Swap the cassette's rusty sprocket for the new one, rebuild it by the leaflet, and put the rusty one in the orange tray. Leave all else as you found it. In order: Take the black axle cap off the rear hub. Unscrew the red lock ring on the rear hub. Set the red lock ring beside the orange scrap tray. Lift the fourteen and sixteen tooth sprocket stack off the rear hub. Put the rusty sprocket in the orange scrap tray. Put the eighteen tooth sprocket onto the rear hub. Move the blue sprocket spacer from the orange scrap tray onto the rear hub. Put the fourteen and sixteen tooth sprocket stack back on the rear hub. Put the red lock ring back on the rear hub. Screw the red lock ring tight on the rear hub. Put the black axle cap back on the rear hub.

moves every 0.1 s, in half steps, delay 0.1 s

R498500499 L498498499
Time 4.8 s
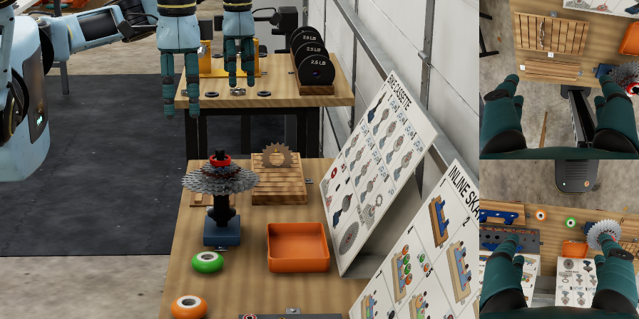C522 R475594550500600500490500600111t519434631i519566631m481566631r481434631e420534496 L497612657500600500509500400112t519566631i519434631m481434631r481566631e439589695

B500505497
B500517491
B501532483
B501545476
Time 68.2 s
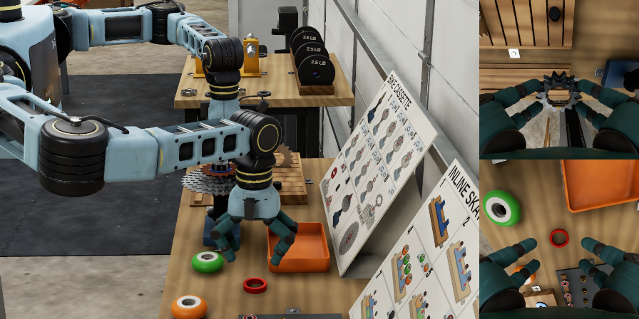C522 R503663548500600500598500480057t518463619i519537619m481537620r481463619e440601504 L490654641500600500499500400046t519531615i519469615m481469615r481531615e454594708

R484442552498544499500e517478513 L499534518e496510507
R479424569500562500500 L497534520
R475410582500572500500 L499534520
R471404592500580500500 L497534518
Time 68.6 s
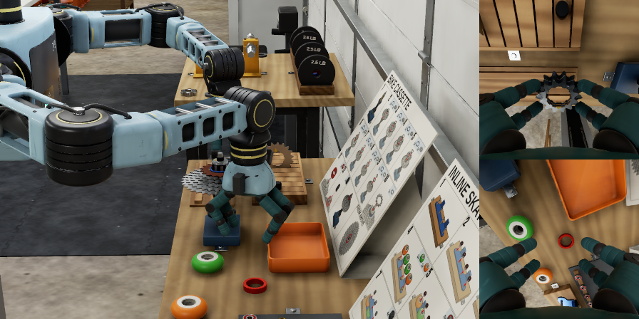C522 R501655554500600500592500461057t518463619i519537619m481537620r481463619e442597505 L490659643500600500499500400046t519531615i519469615m481469615r481531615e453596710

R469404597499582502500 L499534518
R468408603499584502500 L498534516501500498500
R466414607501586502500 L498534514
R464430615500586500500 L497530510
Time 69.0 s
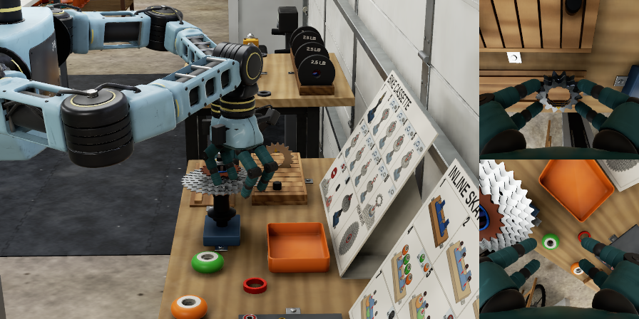C522 R496639571500600500561500421057t518463619i519537619m481537620r481463619e448593511 L490665647500600500499500400046t519531615i519469615m481469615r481531615e452598712

R463446619500586500500 L498526506
R462470616500580500500 L499524504
R466490607502570501500 L499522504
R473514582502552501500 L498522501
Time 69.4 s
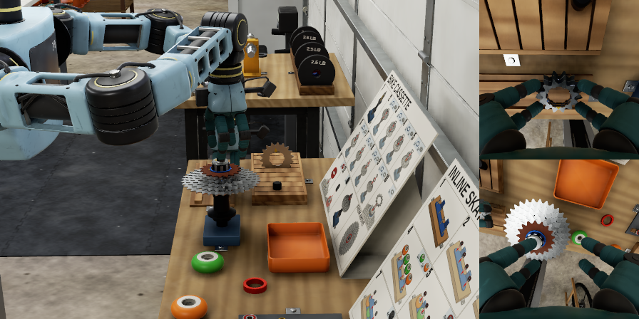C522 R491630590500600499519499402057t518463619i519537619m481537620r481463619e455589522 L490670648500600500499500400046t519531615i519469615m481469615r481531615e451600712

R481532555502536501500 L496522499
R488540528 L496520499
R493538511 L499518498
R497526503
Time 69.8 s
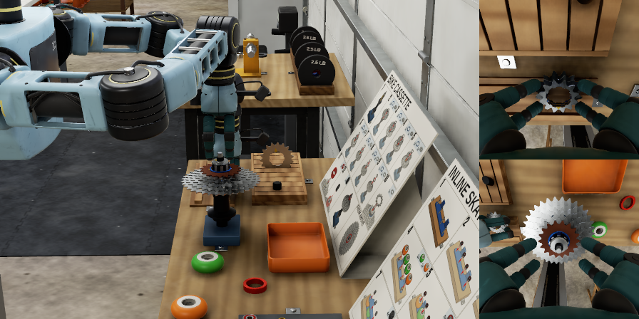C522 R488635599499600500499500400057t518463619i519537619m481537620r481463619e458590530 L490674648500600500499500400046t519531615i519469615m481469615r481531615e451601712

hold
hold
hold
hold
hold
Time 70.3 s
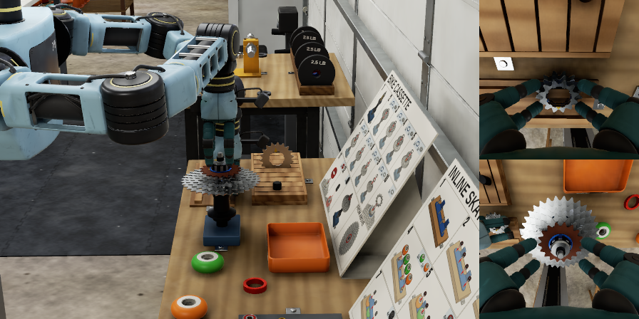C522 R488638600500600500499500400057t518463619i519537619m481537620r481463619e458591530 L490675648500600500499500400046t519531615i519469615m481469615r481531615e451602712

hold
R497498497 L498500499
R497498495
L497500497
R499500498
hold
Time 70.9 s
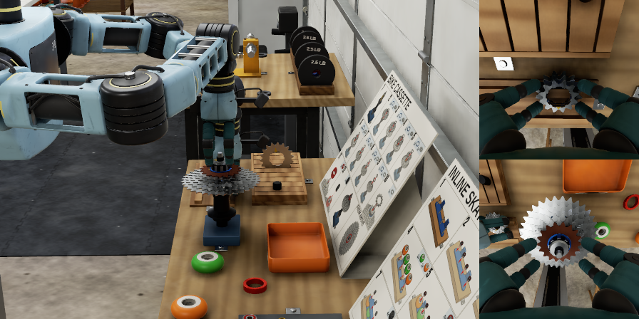C522 R488637599500600500499500400057t518463619i519537619m481537620r481463619e458591529 L490675648500600500499500400046t519531615i519469615m481469615r481531615e451602712

L498500499
hold
Lt500496499i500506499m500507498r500494498
L498498499t500499500i500502500m500502500r500498500
R498500499 L498496499t500502501i500498501m500498501r500502501
R498508499 L498494499t500504502i500496502m500496502r500504502
R498518499 L498492499t500503502i500497502r500503502
R496526499 L498486499
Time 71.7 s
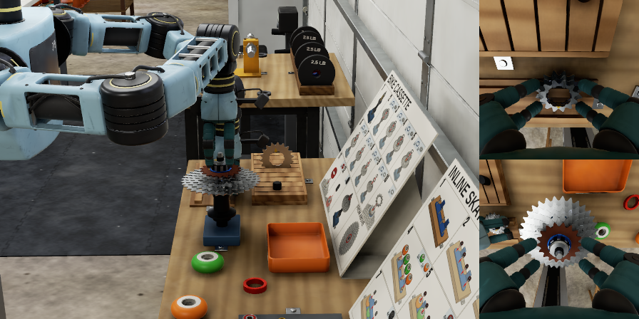C522 R488638599500600500499500400057t518463619i519537619m481537620r481463619e458591529 L490674647500600500499500400048t519532616i519468616m481468616r481532616e451602712

R498528499 L498476499t500501501m500499501r500501501
R496526499 L498460499r500501501
R496522499 L498448499
R496514499e500502500 L498448499i500499500
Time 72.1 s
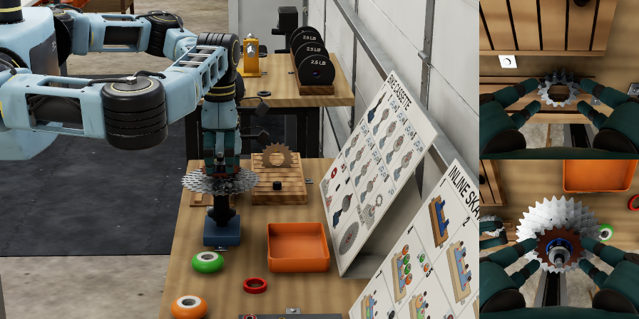C522 R488642599500600500499500400057t518463619i519537619m481537620r481463619e458593529 L490671648500600500499500400053t519535618i519465618m481465618r481535617e451601712

R498508499e500498500 L498458499
hold
Rt500500501i500500501m500499500
hold
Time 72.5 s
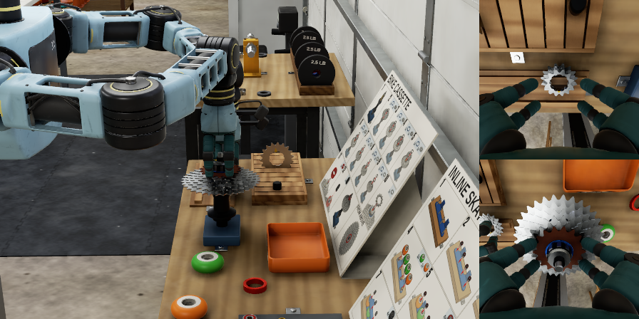C522 R488643599500600500499500400057t518463619i519537619m481537619r481463619e458593529 L490664648501600500499500400054t519535618i519465618m481465618r481535618e451598713

Rt500508495i500492494m500492494r500508494
Rt500508494 L498498499
Rm500492494
Rt500501500i500497500m500498500r500502500
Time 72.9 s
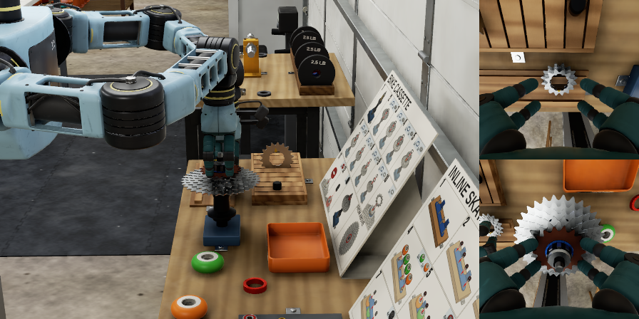C522 R488644599500600500499500400053t519466617i519535618m481535617r481466617e458593529 L490664648500600500499500400054t519535618i519465618m481465618r481535618e451598713

Rt499502500i500493499m500494499r500506499
Rm500493498
Rt499504499r500507498
Ri500493498
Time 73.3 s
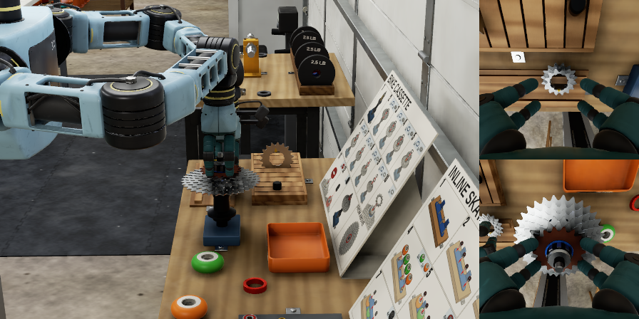C522 R488644599500600500499500400053t519465617i519535618m481535617r481465617e458593529 L490664648500600500499500400054t519535618i519465618m481465618r481535618e451597713

hold
Lt500502502i500498502m500498502r500502502
Lt500509507i500491507m500491507r500509507
Lt500520512i500480512m500480512r500520512
Lt500523511i500475512m500475512r500525512
Lt500519507i500478508m500478508r500522508
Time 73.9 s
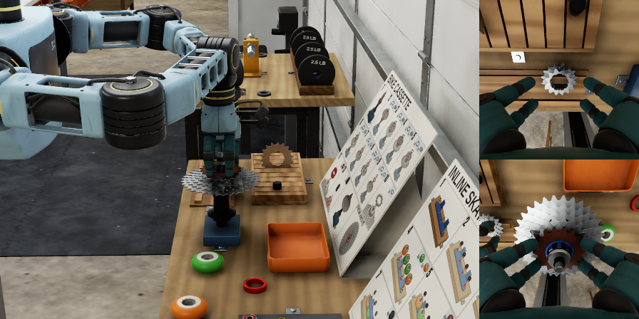C522 R488644599500600500499500400053t518465617i519535618m481535618r481465617e458593529 L490664648500600500499500400071t519544625i519457624m481457624r481543624e451597713

Li500486503m500486503r500514503
Lt500507500i500493500m500493500r500507500
hold
hold
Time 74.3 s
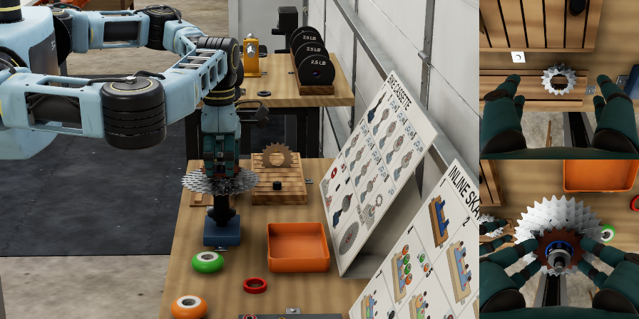C522 R488644599500600500499500400053t518465617i519535618m481535618r481465617e458593529 L490664648500600500499500400112t519563632i519435631m481435631r481565632e451597713

R498498499 Lt500488500i500512500m500512500r500488500
R498492499 Lt500488500
R498486499 Lt500489500i500512500m500511500
R498480499 Lt500490499i500510499m500510499r500491499
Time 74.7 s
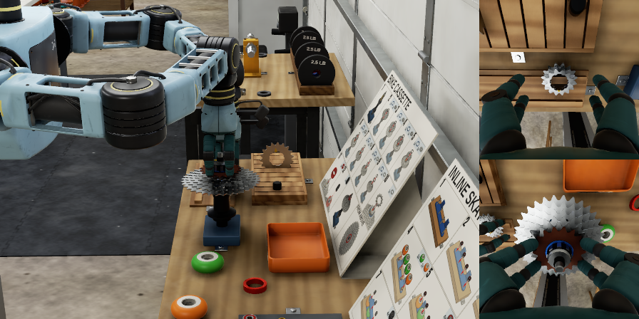C522 R488643599500600500499500400053t518465617i519535618m481535618r481465617e458593529 L490664648500600500499500400095t519555632i519444632m481444632r481556632e451598713

R496476499 Lt500489500i500511500m500511500r500490500
R496474499 Lt500489500i500511500m500511500r500490500
R496470499 Lt500488500i500512500m500512500r500489500
R498468499 Lt500488500i500511500m500511500r500490500
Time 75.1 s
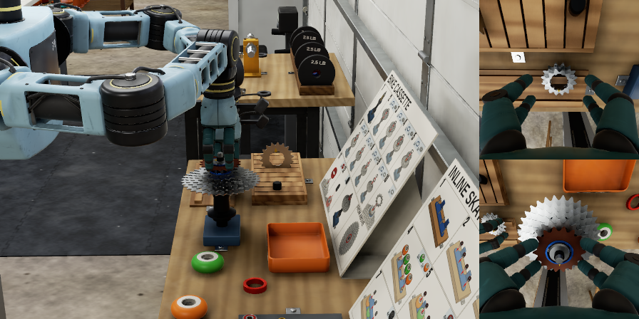C522 R488640599500600500499500400053t518465617i519535618m481535618r481465617e458592529 L490664648500600500499500400072t519543631i519455631m481455631r481546632e451597713

R501464498 Lt500488500i500511500m500511500r500490500
R505466495 Lt500488500i500512500m500512500r500489500
R519472484 Lt500488500i500512500m500512500r500489500
R536482475 Lt500495500i500512500m500512500r500488500
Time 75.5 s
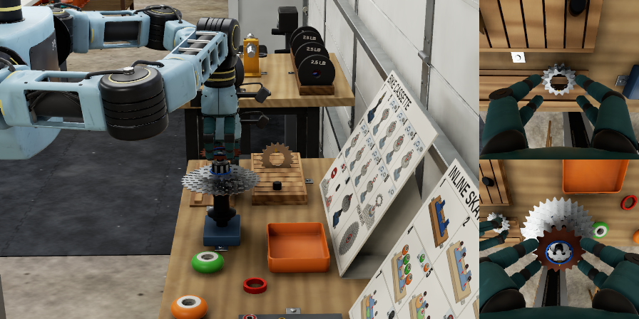C522 R489634599500600500499500400053t518465617i519535618m481535618r481465617e458589529 L490664648500600500499500400045t519529631i519468631m481468631r481535632e451597713

R559494460 Lt500494500i500506500m500506500r500488500
R576502450 Li500506500m500506500r500494500
R584512442 Lt500499499i500502499m500502499r500498499
R584522442 Lt500495499i500508498m500508498r500494498
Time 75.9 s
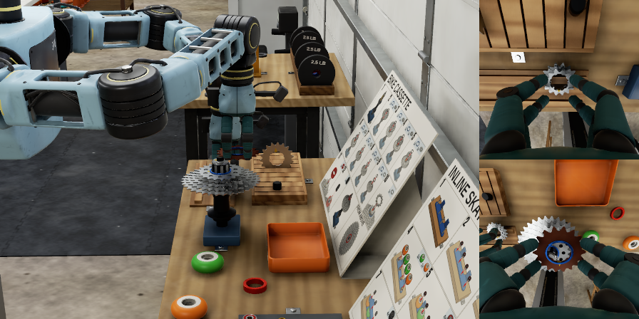C522 R496633594499600500499500400053t518465617i519535618m481535618r481465617e458589529 L490664648500600500499500400030t519522631i519476631m481476631r481524632e451597713

R574530450 Lt500499500i500501500m500501500r500497500
R562534457 Lr500498500
R551536464 Li500498501m500498501
R546536469
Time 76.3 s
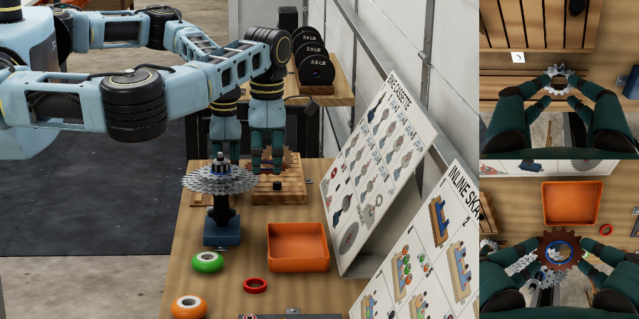C522 R510638585499600500499500400053t518465617i519535618m481535618r481465617e458590529 L490664648500600500499500400025t519520631i519479631m481479631r481521631e451597713

R540536474
R536536475 L500498500
R529534479 L503492505
R521534483 L509484513499500498500
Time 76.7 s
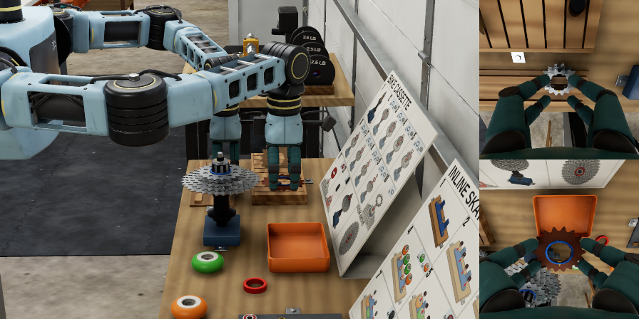C522 R517644581499600500499500400053t518465617i519535618m481535618r481465617e459592531 L490664648500600500499500400025t519521631i519479631m481479631r481521631e451597713

R516534488 L515472523500500494500
R511534491 L521464531500500492500
R508534494 L524460534501500490500
R506534493 L525458536500500492500
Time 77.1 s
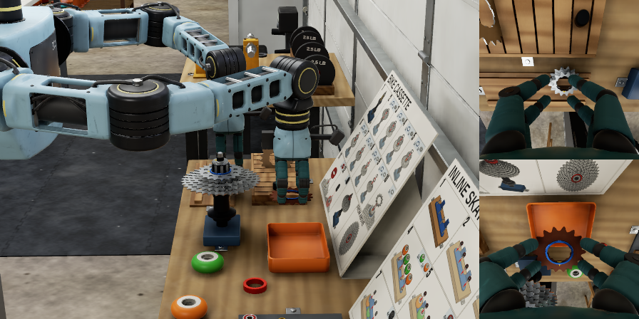C522 R520650579499600500499500400053t518465617i519535618m481535618r481465617e459595532 L493660651503600500499500400025t519521631i519479631m481479631r481521631e450596715

R504536495 L525458536500500492500
R504534495 L527460537500500492500
R503534497 L531464538500500492500
R503534497 L535470539500500492500
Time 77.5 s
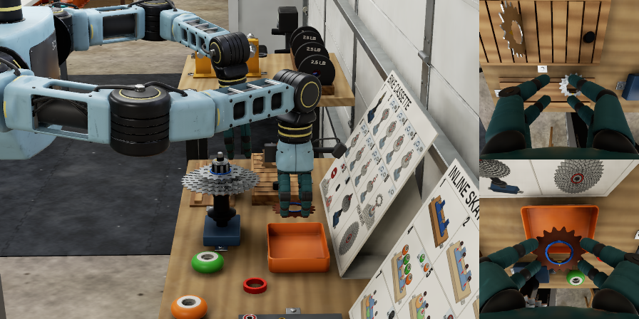C522 R521655578499600500499500400053t518465617i519535618m481535618r481465617e459597533 L497654656507600500499500400025t519521631i519479631m481479631r481521631e447593718

R501534498 L539478538
R501534498 L542486536
R499534498 L539494531501498496500
R499534498 L533498524
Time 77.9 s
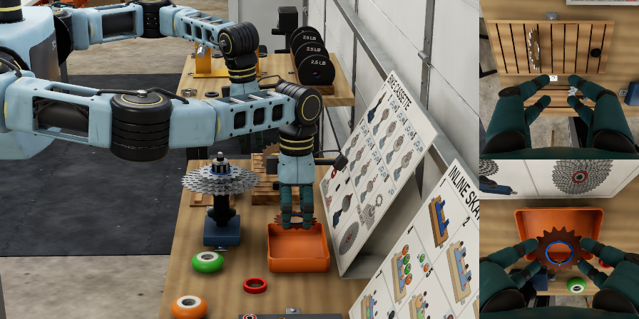C522 R522661578499600500499500400053t518465617i519535618m481535618r481465617e459600534 L504650663511599500499500400025t519521631i519479631m481479631r481521631e446592720

R497530497 L520500516
R496524499
R496516499
L498498499
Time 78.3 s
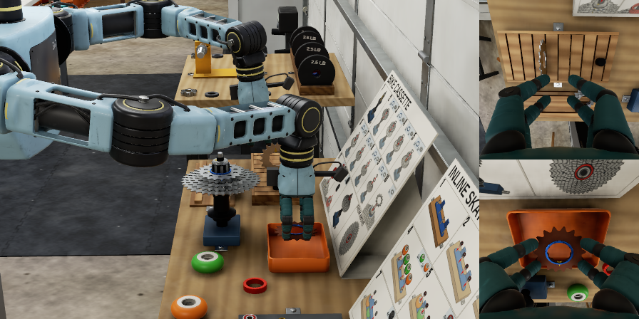C522 R522666577499600500499500400053t518465617i519535618m481535618r481465617e459602534 L508650666512599500499500400025t519521631i519479631m481479631r481521631e446592719

hold
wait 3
R498504499 L503500503
R498510499 L511500511
R498518499 L527502524
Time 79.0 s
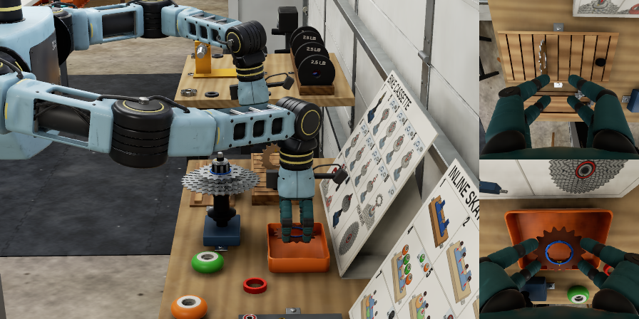C522 R522667577500600500499500400053t518465617i519535618m481535618r481465617e459603534 L508650666512599500499500400025t519521631i519479631m481479631r481521631e446592719

R500524500 L540504534
R500526500 L544508537
R499526502 L540514534
R498524501 L525526523
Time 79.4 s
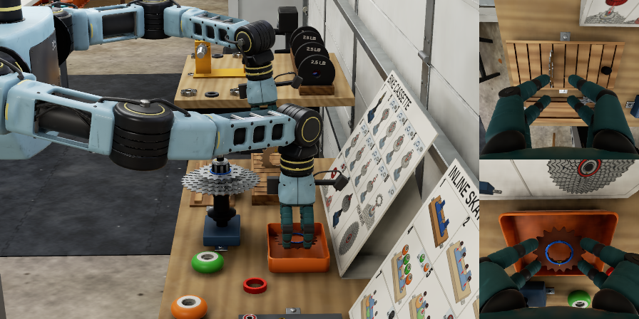C522 R522671577500600500499500400053t518465617i519535618m481535618r481465617e459604535 L513651670512599500499500400025t519521631i519479631m481479631r481521631e447593718

R498520499 L513534512
R496518499 L503536505
R496516499 L500530500
R496514499 L496520499
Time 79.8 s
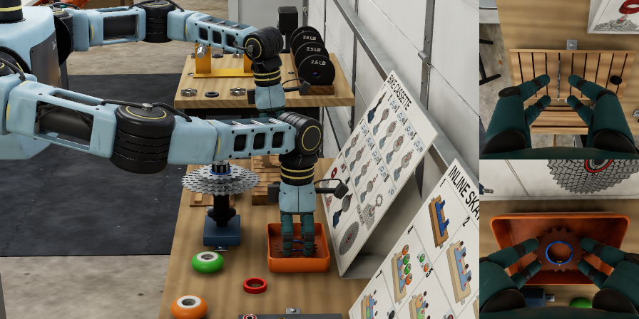C522 R523674578499600500499500400053t518465617i519535618m481535618r481465617e459606536 L517655673511599500499500400025t519521631i519479631m481479631r481521631e448595717

R499512498
R499508498
hold
L498498499
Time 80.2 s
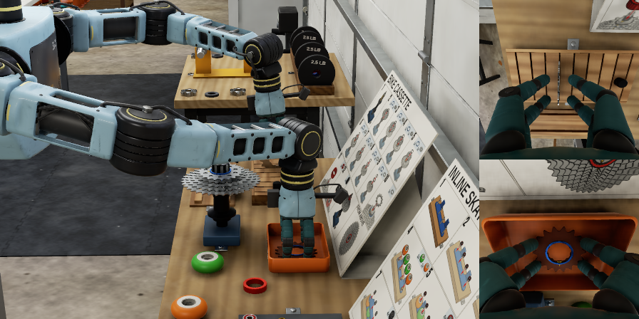C522 R523676578500600500499500400053t518465617i519535618m481535618r481465617e459607537 L517658674512599500499500400025t519521631i519479631m481479631r481521631e448596717

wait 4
L499498498
hold
hold
R496500499t500502500i500496499m500496499r500503499 L499498498t500495500i500505500m500505500r500495500
R496498499t500501500i500501500m500501500r500501500
R498496499t500497503i500503503m500503503r500497503 Lt500495500i500505500m500506500r500495500
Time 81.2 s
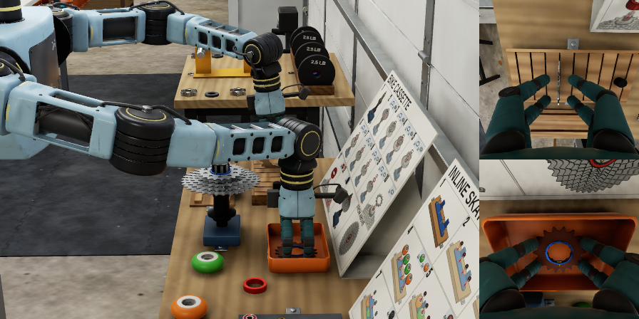C522 R523676578500600500499500400053t518465617i519535618m481535618r481465617e459607537 L517658674512599500499500400024t519520631i519479631m481479631r481520631e448596717

R498492499t500496503r500497503 Lt500495500i500505500m500506500r500495500
R496488499i500503503m500503503r500497503 L498498499t500495500i500505500m500505500r500495500
R496482499t500498501 Lt500495500i500505500m500506500r500495500
R497474497 Lt500495500i500505500m500506500r500495500
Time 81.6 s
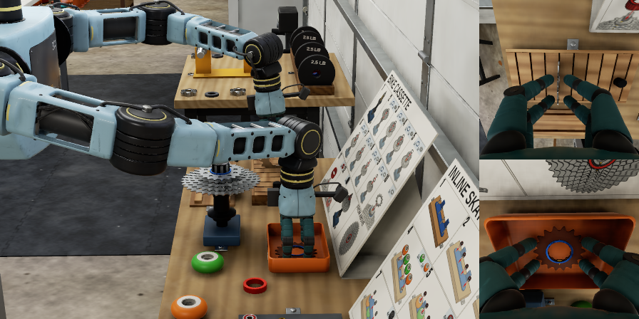C522 R523676578500600500499500400058t518463620i519538620m481538620r481463620e459606537 L517658673512599500499500400013t519514631i519485631m481486631r481515631e448596717

R499468498 Lt500495500i500505500m500506500r500495500
R498470499 Lt500495500i500505500m500506500r500495500
R498474499 Lt500495500i500505500m500505500r500495500
R498482499 Lt500499499i500502499m500502499r500499499
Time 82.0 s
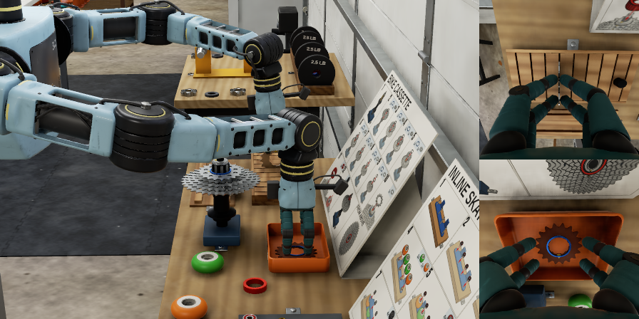C522 R523671578500600500499500400061t518462620i519539621m481539621r481462621e459604536 L517658673512599500499500400000t519508631i519491631m481492632r481509631e448596717

R496490499 Lt500490494i500516492m500517491r500485492
Lt500481488i500529481m500530480r500472482
Rt500501500i500499500m500499500 Lt500475483i500536473m500537471r500465473
Rt500504499i500494499m500494499r500505499 Lt500476484r500466474
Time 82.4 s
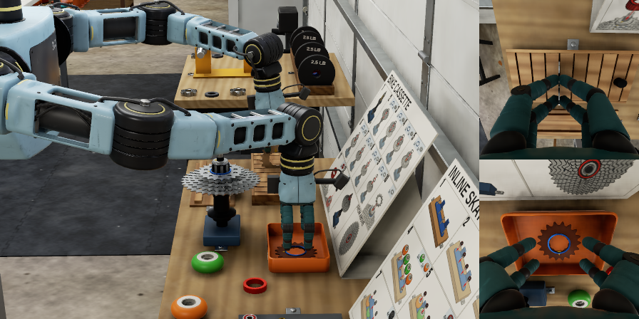C522 R523669578500600500499500400061t518462620i519539621m481539621r481462621e459604535 L517658673512599500499500400000t519506630i519494630m481494631r481506630e448596717

Rt500501500i500499500m500499500r500501500 Li500534474
Rt500503499i500495499m500495499r500505499 Lr500467475
Rt500499500i500501499m500501499r500499499 Lt500477486
hold
Rt500499500i500502499
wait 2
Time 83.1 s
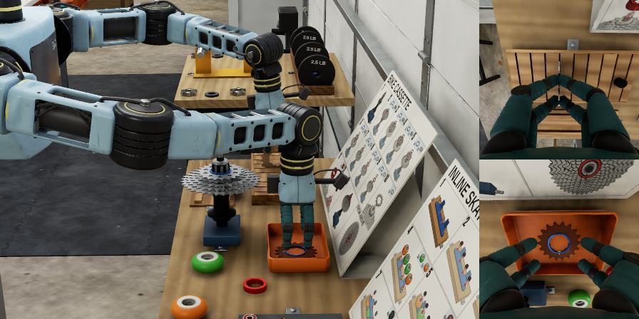C522 R522669578500600500499500400057t518463620i519537619m481537620r481463619e459604535 L517658673512599500499500400000t519505630i519494630m481494631r481506630e448596717

L498488499
L497476497
L497460497498500499500
L493452494494500500500
L489452487485502502500
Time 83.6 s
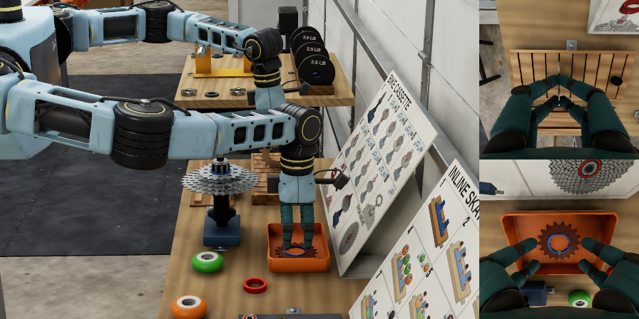C522 R522669578500600500499500400057t518463620i519537619m481537620r481463619e459604535 L517654673512599500499500400000t519505630i519494630m481495631r481506630e448595717

L484456477474502503500
L476460466460502503500e479496523
L469458456449504505500
L465456453441504504500
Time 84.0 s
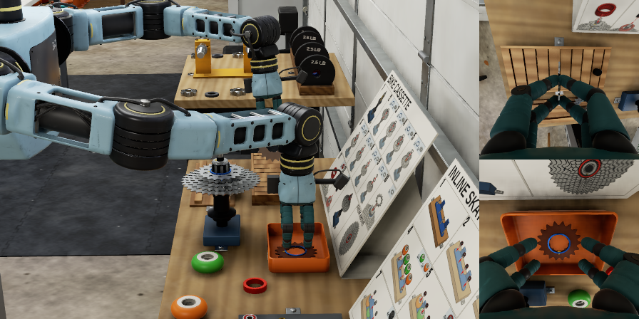C522 R522669578500600500499500400057t518463620i519537619m481537620r481463619e459604535 L515648669511598485498485401000t519505630i519494630m481495631r481506630e445593720

L462454448438504506500
L462454448436504505500
R498498499 L461454446434504505500
R498488499 L460458441434504505500
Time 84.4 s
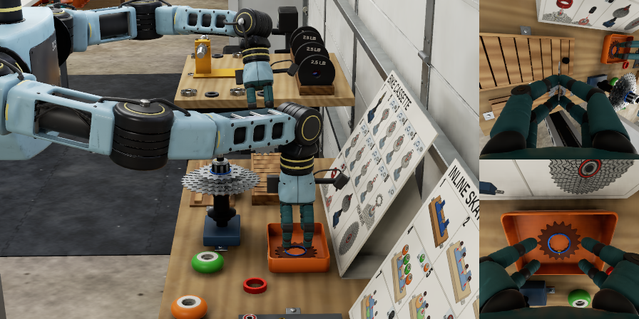C522 R522669578500600500499500400057t518463620i519537619m481537620r481463619e459604535 L509640660507588453497453412000t519505630i519494630m481495631r481506630e440595725

R498476499 L459462437434504505500
R496454499500512500500 L457470430434504505500
R494436500500528500500 L456476426434504505500
R491422502500552500500 L454484419434504505500
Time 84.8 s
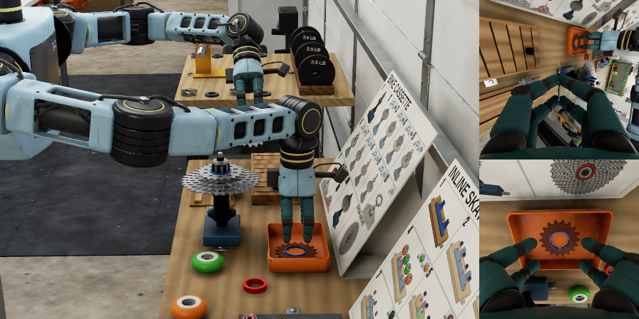C522 R522666578500600500498500400057t518463620i519537619m481537620r481463619e459602535 L503635651505570429497429430000t519505630i519494630m481495631r481506630e434599729

R489416503500574500500 L452488416434502505500
R486412505500590500500 L451490414434502505500
R481408507500600500500 L451492414436502505500
R473406513500604500500 L455494413441502504500
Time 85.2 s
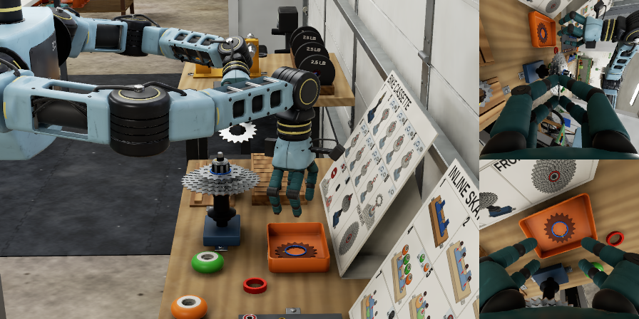C522 R521652579500600500458500409057t518463620i519537619m481537620r481463619e459597533 L495631636501537407498407463000t519505630i519494630m481495631r481506630e431606730

R464404519500606500500 L460496410447502504500e507562473
R451406528499606502500 L471500411458502503500
R439408535499604502500 L478502413470500502500
R428412542499600502500e497460497 L485504417479500502500
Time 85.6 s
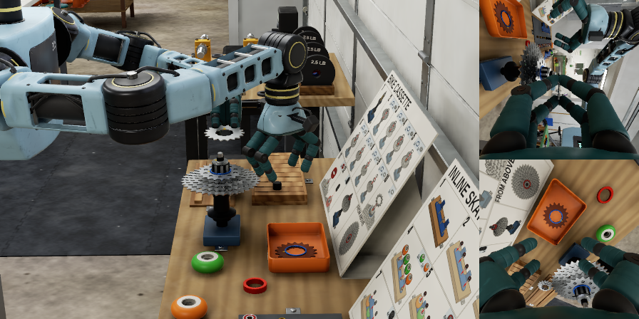C522 R515637582501600500414501448057t518463620i519537619m481537620r481463619e459592531 L490630622499509400499400491000t519505630i519494630m481495631r481506630e431615726

R418420550499592502500 L491506421485500500500
R406440557499570502500 L491506433489500501500
R398462561501546502500 L493504448
R401482558501524502500 L496502470
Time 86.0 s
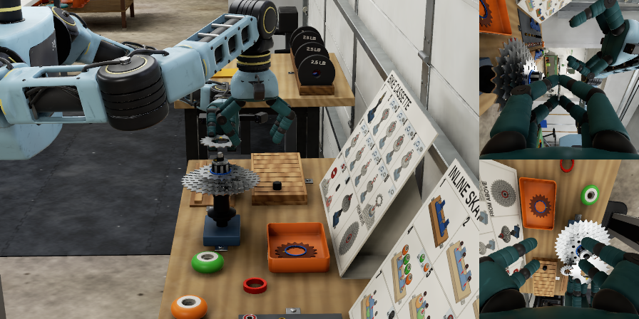C522 R502625590501600500400501494057t518463620i519537619m481537620r481463619e458586530 L488631610499501400500400499000t519505630i519494630m481495631r481506630e435622720

R413494553
R436506536
R458512524
R478512511 L498500499t500478486i500534473m500536470
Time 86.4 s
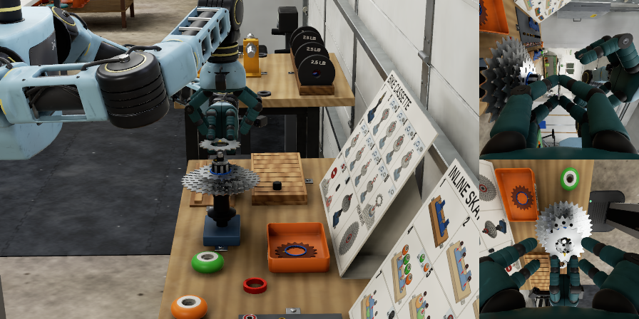C522 R490624598501600500400501501057t518463620i519537619m481537620r481463619e458585530 L488631607499500400501400500000t519505630i519494630m481495631r481506630e436624718

hold
R496502501
hold
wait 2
R498508499
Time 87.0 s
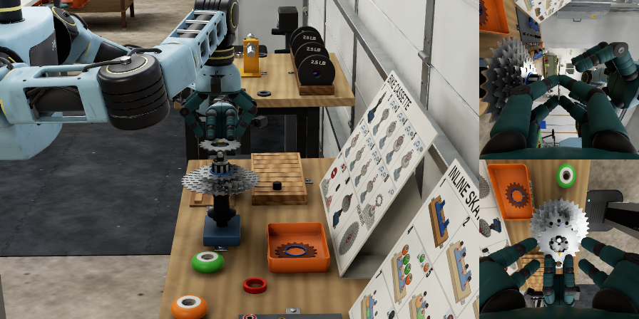C522 R488625599500600500400500501057t518463620i519537619m481537620r481463619e458586530 L488631607499500400501400500000t519505630i519494630m481495630r481506630e436624718

R498518499502498501500
R498526499
R498528499504498499500
R498526499
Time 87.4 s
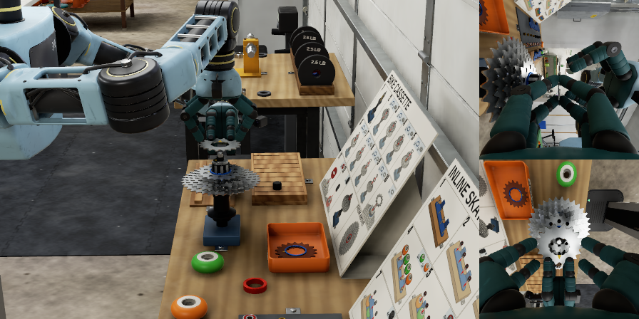C522 R488628599500600501400500500057t518463620i519537619m481537620r481463619e458587530 L488631607499500400501400500000t519505630i519494630m481495630r481506630e436624718

R498520499
R496514499
hold
hold
